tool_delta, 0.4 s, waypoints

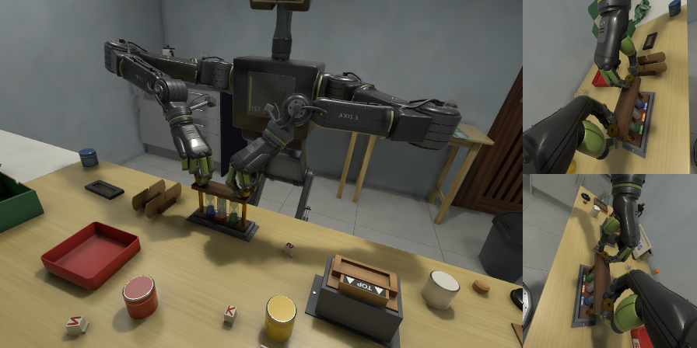R -139 334 582, -1 100 1, 65 2 -76, 18, tips 15 30 124, 24 62 125, 6 64 125, -10 41 57, -22 41 51. L -17 332 530, 0 100 1, 92 0 39, 18, tips 15 -30 124, 24 -63 126, 6 -64 125, -10 -42 56, -22 -41 51. Base. Camera 466, 3 48 88, 100 -7 0

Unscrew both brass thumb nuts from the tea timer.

R498501500499499424485t500512496i499494498m500493497r499501499l500501499 L499500504499499424485t502487496i498508498m500505498r500500500l500499499 B500500500
